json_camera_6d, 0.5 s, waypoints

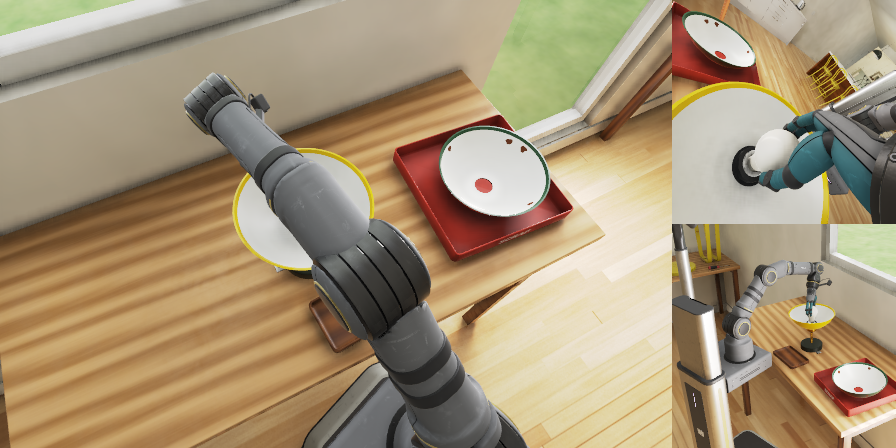R -53 -36 683, -1 46 89, 91 37 -18, 52, tips 13 7 104, 20 72 106, 5 71 105. Base. Camera 797, 1 -47 -88
{"arm": {"position": [-0.053, -0.036, 0.683], "rotation": [0.413, -0.805, 0.425, 0.911, 0.371, -0.182], "gripper": 0.052, "thumb": [0.013, 0.007, 0.104], "index": [0.020, 0.072, 0.106], "middle": [0.005, 0.071, 0.105]}, "base": [0.000, 0.000, 0.000]}

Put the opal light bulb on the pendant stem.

{"arm": {"position": [-0.053, -0.037, 0.684], "rotation": [0.350, -0.829, 0.437, 0.937, 0.315, -0.154], "gripper": 0.056, "thumb": [0.012, 0.005, 0.104], "index": [0.020, 0.075, 0.106], "middle": [0.005, 0.073, 0.105]}, "base": [0.000, 0.000, 0.000]}
